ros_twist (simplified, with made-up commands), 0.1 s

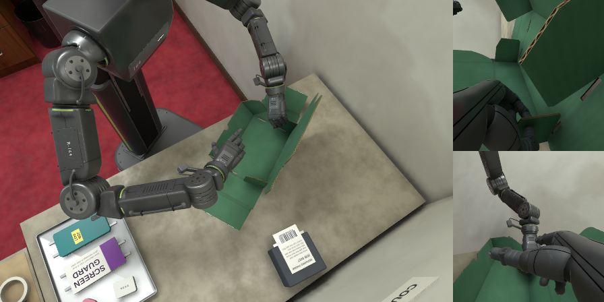R 457 -120 151, -5 45 -89, 11 89 44, 40, tips 63 33 94, 18 107 94, 3 65 104, -10 44 90, -19 34 68. L 547 104 45, 56 9 -83, -16 99 0, 0, tips 12 -30 90, 16 -41 91, 5 -38 52, -8 -36 47, -18 -35 43. Base. Camera 597 -437 950, -17 36 -92, 88 48 3

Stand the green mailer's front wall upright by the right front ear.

right_twist: {linear: {x: 0.000, y: 0.000, z: 0.000}, angular: {x: 0.00, y: 0.00, z: 0.00}}
right_gripper: {position: 0.023}
right_thumb: {thumb_x: -0.014, thumb_y: 0.002, thumb_z: 0.002}
right_index: {index_x: 0.000, index_y: 0.000, index_z: 0.000}
right_middle: {middle_x: 0.000, middle_y: 0.000, middle_z: 0.000}
right_ring: {ring_x: 0.001, ring_y: 0.068, ring_z: -0.079}
right_little: {little_x: 0.006, little_y: 0.076, little_z: -0.060}
left_twist: {linear: {x: 0.000, y: 0.000, z: 0.000}, angular: {x: 0.00, y: 0.00, z: 0.00}}
left_gripper: {position: 0.000}
left_thumb: {thumb_x: 0.000, thumb_y: 0.000, thumb_z: 0.000}
left_index: {index_x: 0.000, index_y: 0.000, index_z: 0.000}
left_middle: {middle_x: 0.000, middle_y: 0.000, middle_z: 0.000}
left_ring: {ring_x: 0.000, ring_y: 0.000, ring_z: 0.000}
left_little: {little_x: 0.000, little_y: 0.000, little_z: 0.000}
cmd_vel: {linear: {x: 0.000, y: 0.000}, angular: {z: 0.00}}
